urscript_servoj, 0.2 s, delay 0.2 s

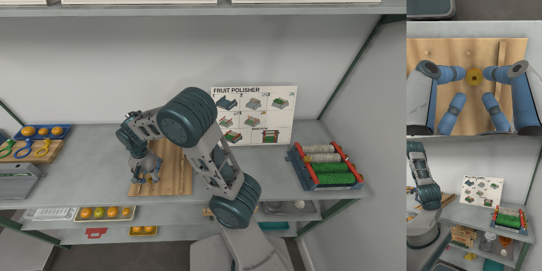R joints -22 -34 24 110 0 46 12, 422 368 51, 0 0 -100, 73 69 0, 44, tips 0 -32 157, 32 0 157, 0 31 157, -32 0 157. Torso joints 587. Base. Camera 20 159 719, 68 -4 -73, -5 -100 0
servoj([-0.3810, -0.5953, 0.4112, 1.9205, 0.0015, 0.8101, 0.2181])
rq_move(184)
set_thumb([0.000, -0.032, 0.157])
set_index([0.032, 0.000, 0.157])
set_middle([0.000, 0.031, 0.157])
set_ring([-0.032, 0.000, 0.157])
set_torso([0.587])
set_base([0.000, 0.000, 0.0000])

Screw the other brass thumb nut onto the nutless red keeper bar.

servoj([-0.3803, -0.6000, 0.4604, 1.9457, 0.0002, 0.7340, 0.2230])
rq_move(185)
